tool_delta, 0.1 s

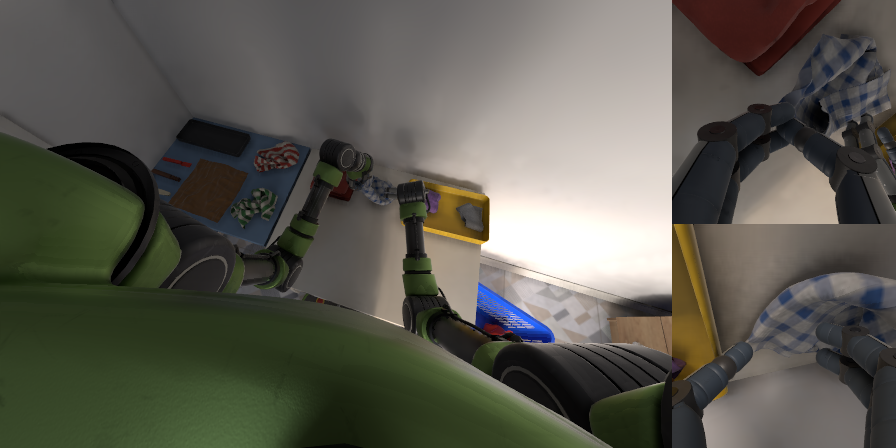R 241 789 467, -24 82 53, -96 -28 -1, 50, tips 0 -34 146, 12 33 146, -12 33 146. L 82 698 453, 6 99 8, 92 -9 39, 0, tips 0 3 145, 12 -1 146, -12 0 146. Base. Camera 1610, 0 92 39, 100 0 0

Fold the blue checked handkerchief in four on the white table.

R512501487496496493502t500499500i500501500m500500500 L501501483497501500500t500472481i500522487m500523486 B500500500
